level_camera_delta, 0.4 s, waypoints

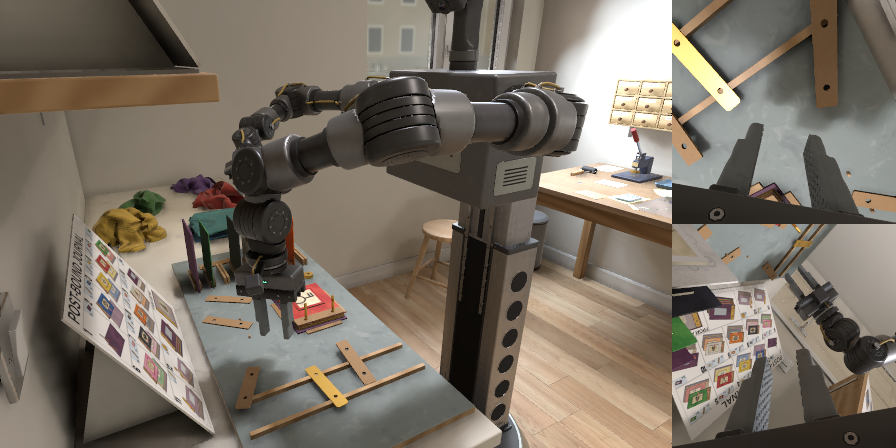R -225 298 1025, 13 33 -93, 89 -45 -4, 22. L -113 456 652, 5 100 -4, -95 6 32, 36. Base. Camera 1371, 0 36 93, 100 1 0

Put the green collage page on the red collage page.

R412534528510460535500 L460519439495461502500 B500500500
